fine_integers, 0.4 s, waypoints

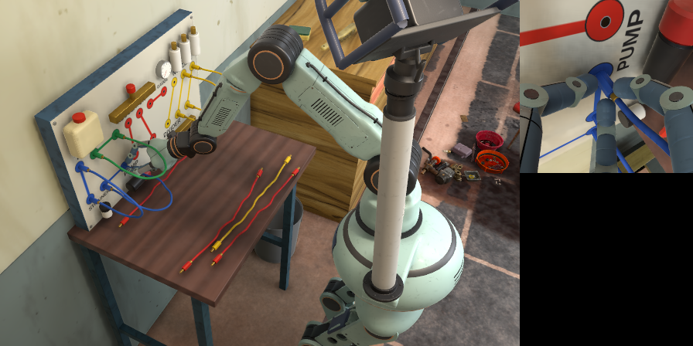R 667 136 949, 80 32 -51, -60 38 -70, 15, tips 0 -17 146, 11 9 145, -13 7 146. Base. Camera -132 911 1948, 32 -64 -70, -89 -45 1
66722,13606,94859,-13191,16638,-3392,1533,0,-1721,14642,1147,909,14537,-1317,748,14589,0,0,0

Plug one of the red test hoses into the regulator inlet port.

66132,13536,94717,-13160,16605,-3423,2097,0,-1780,14640,1624,914,14644,-1555,934,14661,-53,-18,0
